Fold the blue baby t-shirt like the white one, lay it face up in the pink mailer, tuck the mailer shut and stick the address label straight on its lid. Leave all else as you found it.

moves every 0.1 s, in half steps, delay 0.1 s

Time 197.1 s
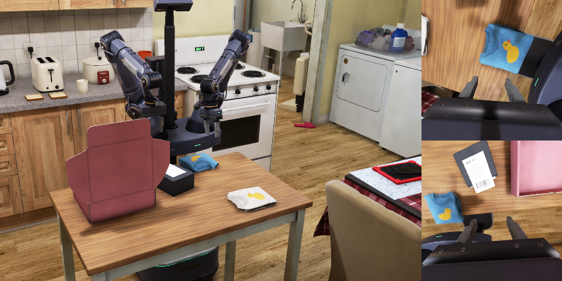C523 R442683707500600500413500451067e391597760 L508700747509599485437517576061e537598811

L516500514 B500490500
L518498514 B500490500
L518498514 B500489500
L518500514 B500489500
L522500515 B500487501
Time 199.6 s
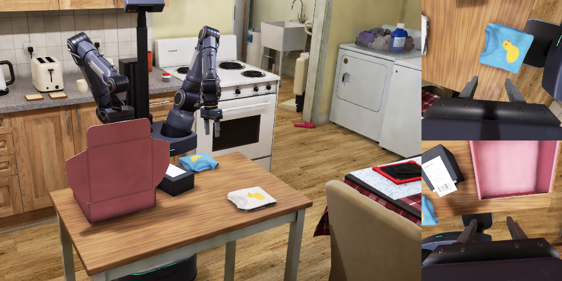C523 R410683689500600500413500450067e360597742 L508700747508599485437517575061e499596819

L531498520 B500482500
L531500520 B500482500
L531500520 B500481500
L531498520 B500481500
L531498520 B500482500
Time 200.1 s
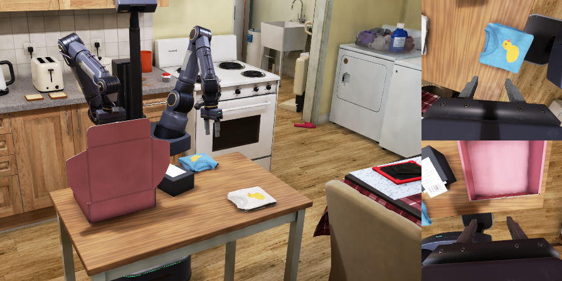C523 R402683684500600500413500450067e351597737 L508700748508599485436517575061e488596818

L533498522 B500481500
L531500520 B500481500
L531498520 B500481500
L531498520 B500482501
L533498522 B500481501
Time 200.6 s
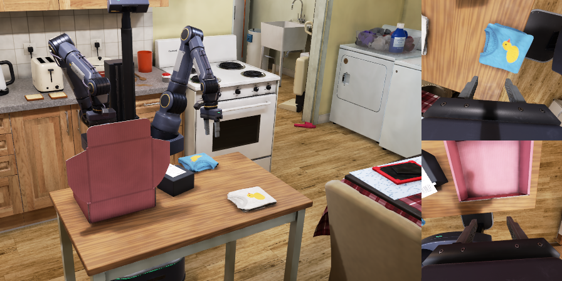C523 R393683679500600500413500450067e343597732 L508700747509599485436517575061e478596814

L531500520 B500482500
L531500520 B500481500
L531500520 B500481500
L529498520 B500482500
L531498520 B500482500
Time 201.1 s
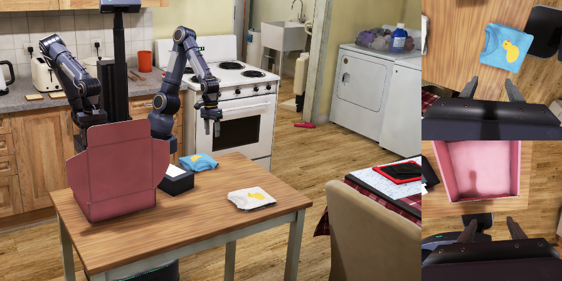C523 R385683674500600500413500450067e335597727 L508700748509599485436517575061e469596810

L529498520 B500482500
L531500520 B500482500
L527500519 B500483500
L531500520 B500482500
L531498520 B500482500
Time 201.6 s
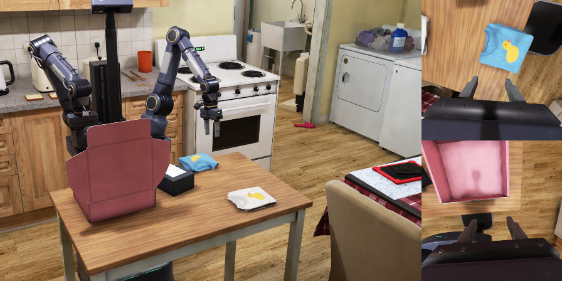C523 R377683670500600500413500450067e327597723 L508700748509599485436517575061e462596804

L527498519 B500482500
L527498519 B500483500
L529500518 B500484500
L529500518 B500484500
L527500519 B500484501
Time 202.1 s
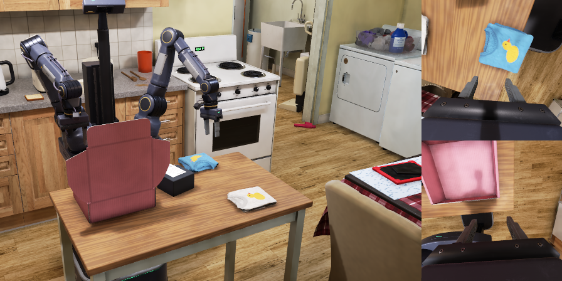C523 R369683665500600500413500450067e319597718 L508700748509599485436517575061e456596798

L524498517 B500484501
L524498517 B500484500
L524500517 B500484500
L524498517 B500485500
L524498517 B500486500
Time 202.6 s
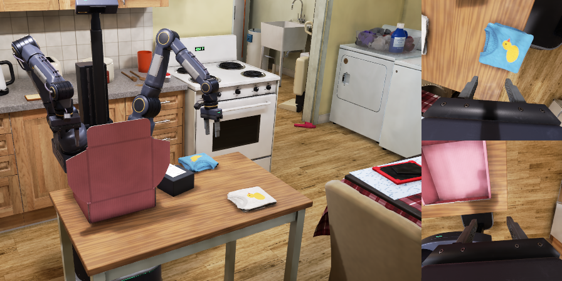C523 R362683661500600500413500450067e312597714 L508700748509599485436517575061e451596792

L524498517 B500486500
L522500515 B500486500
L520498513 B500487500
L520500515 B500487500
L520498513 B500488500
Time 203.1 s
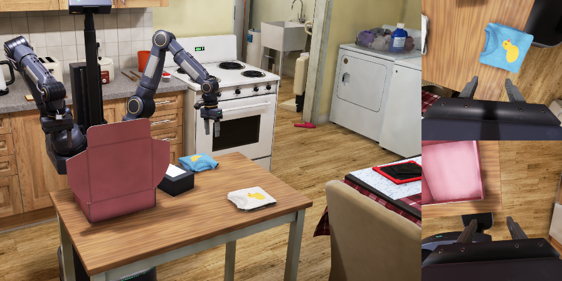C523 R356683657500600500413500450067e305597710 L508700748509599485436517575061e447597787

L520498513 B500488500
L520498513 B500488500
L518500514 B500488500
L516500512 B500489500
L516498512 B500490500
